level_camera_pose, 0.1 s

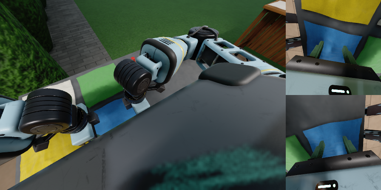R -23 391 149, 1 100 -1, 48 -1 -88, 59. L -184 390 66, 0 100 1, -48 0 88, 61. Base. Head -31 61. Camera 1284, 0 87 49, 100 0 0
R494598287501600499548499412059 L454598266500600501452500588061 B500500500 E500500

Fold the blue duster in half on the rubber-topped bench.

R494599287 L454599266
